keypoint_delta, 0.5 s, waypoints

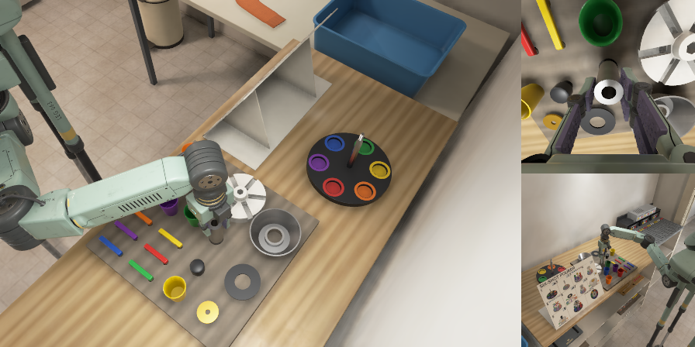R -74 843 384, 0 100 0, 74 0 67, 32. Base. Camera 1826, 3 85 53, 100 -4 0

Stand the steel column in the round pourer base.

R502395511506499505495499495
